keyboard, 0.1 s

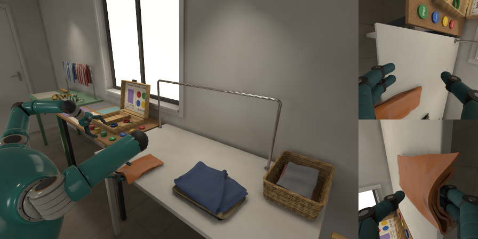R -292 650 905, 56 50 66, -33 87 -37, 48, tips 0 -32 145, 12 33 146, -12 33 146. L -498 493 1111, 40 77 50, 49 -64 59, 79, tips 0 49 146, 12 -48 147, -12 -48 147. Base. Camera 695, 0 36 93, 100 0 0

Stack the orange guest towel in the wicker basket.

R> a1 f1 s1 x7 thumb 0 1 -1
